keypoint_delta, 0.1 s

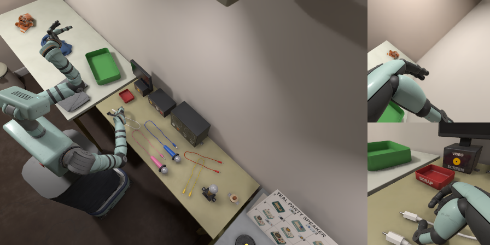R -432 1432 859, -62 71 33, 50 4 86, 16, tips 14 18 90, 14 58 92, 5 37 62. L -581 776 980, 52 1 86, 85 -15 -51, 81, tips 13 10 103, 18 -89 104, 3 -89 105. Base. Camera 1464, 5 88 48, 100 -6 0

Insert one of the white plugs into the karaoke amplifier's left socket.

R498501502502499505498499497t500502500i500500500m500500500 L500500500500500500500500500 B500500500
